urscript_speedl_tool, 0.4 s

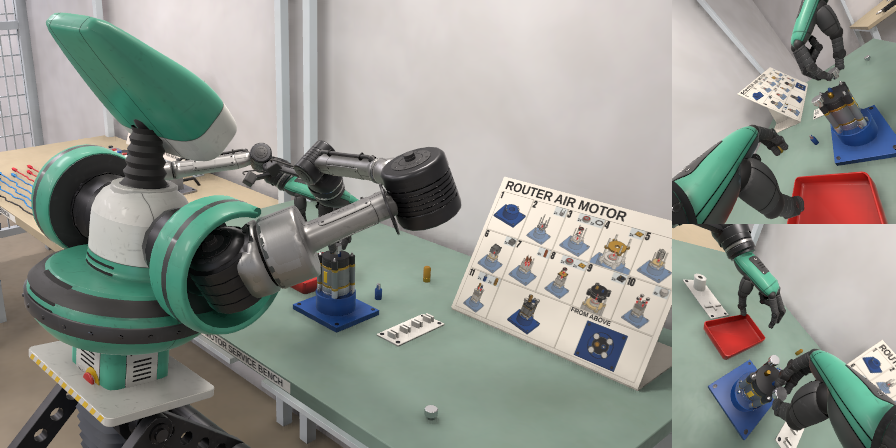R 4 555 1404, 1 100 -1, 47 0 88, 13, tips 15 33 124, 24 62 125, 6 61 125, -10 43 56, -22 41 51. L -22 601 1601, 32 94 -13, -86 34 38, 68, tips 15 -5 125, 24 -88 125, 6 -88 125, -10 -40 66, -22 -39 60. Base. Camera 722, 0 34 94, 100 -1 0

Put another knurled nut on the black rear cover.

speedl(in_tool([0.002, -0.001, 0.005, 0.00, 0.00, 0.02]), a=5) # right
rq_move(255) # right
set_thumb([0.000, 0.000, 0.000]) # right
set_index([0.000, 0.000, 0.000]) # right
set_middle([0.000, 0.000, 0.000]) # right
set_ring([0.000, 0.000, 0.000]) # right
set_little([0.000, 0.000, 0.000]) # right
speedl(in_tool([0.000, 0.000, 0.000, 0.00, 0.00, 0.00]), a=5) # left
rq_move(74) # left
set_thumb([0.000, 0.000, 0.000]) # left
set_index([0.000, 0.000, 0.000]) # left
set_middle([0.000, 0.000, 0.000]) # left
set_ring([0.000, 0.000, 0.000]) # left
set_little([0.000, 0.000, 0.000]) # left
set_base([0.000, 0.000, 0.000])
